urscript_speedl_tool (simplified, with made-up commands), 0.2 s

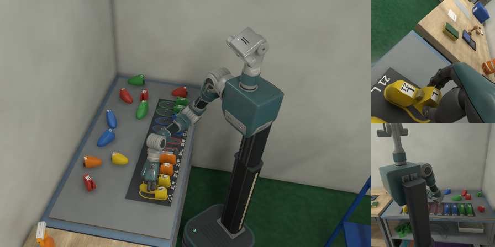R -67 1420 1074, -5 100 1, -16 0 -99, 32, tips 14 23 124, 24 68 125, 6 70 125, -10 43 56, -22 42 51. Base. Camera 1519, 5 68 73, 100 -7 0

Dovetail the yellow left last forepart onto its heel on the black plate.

speedl(in_tool([0.002, -0.003, 0.057, 0.00, 0.00, 0.00]), a=5)
rq_move(210)
set_thumb([0.000, 0.000, 0.000])
set_index([0.000, 0.000, 0.000])
set_middle([0.000, 0.000, 0.000])
set_ring([0.000, 0.000, 0.000])
set_little([0.000, 0.000, 0.000])
set_base([0.000, 0.000, 0.00])
